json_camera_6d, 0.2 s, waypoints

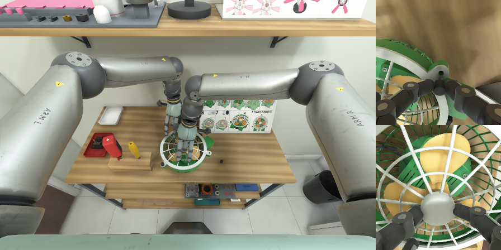R -19 89 671, -15 66 73, 0 74 -67, 32, tips 0 -26 144, 23 78 145, 0 24 146, -23 78 145. L -50 -2 745, 7 72 69, 45 -64 62, 10, tips 0 16 145, 23 -77 145, 0 -11 146, -23 -77 146. Base. Head 0 50. Camera 696, 0 -64 -77
{"right": {"position": [-0.019, 0.089, 0.671], "rotation": [0.988, 0.100, 0.114, 0.002, 0.743, -0.669], "gripper": 0.032, "thumb": [0.000, -0.026, 0.144], "index": [0.023, 0.078, 0.145], "middle": [0.000, 0.024, 0.146], "ring": [-0.023, 0.078, 0.145]}, "left": {"position": [-0.050, -0.002, 0.745], "rotation": [-0.889, -0.268, 0.370, 0.452, -0.638, 0.623], "gripper": 0.010, "thumb": [0.000, 0.016, 0.145], "index": [0.023, -0.077, 0.145], "middle": [0.000, -0.011, 0.146], "ring": [-0.023, -0.077, 0.146]}, "base": [0.000, 0.000, 0.000], "head": [0.001, 0.874]}

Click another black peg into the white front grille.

{"right": {"position": [-0.019, 0.090, 0.672], "rotation": [0.988, 0.100, 0.116, 0.003, 0.743, -0.670], "gripper": 0.017, "thumb": [0.000, 0.005, 0.131], "index": [0.023, 0.077, 0.145], "middle": [0.000, -0.024, 0.118], "ring": [-0.023, 0.078, 0.144]}, "left": {"position": [-0.049, 0.001, 0.747], "rotation": [-0.889, -0.269, 0.370, 0.452, -0.638, 0.623], "gripper": 0.000, "thumb": [0.000, 0.011, 0.142], "index": [0.023, -0.078, 0.145], "middle": [0.000, -0.002, 0.142], "ring": [-0.023, -0.078, 0.145]}, "base": [0.000, 0.000, 0.000], "head": [0.002, 0.873]}
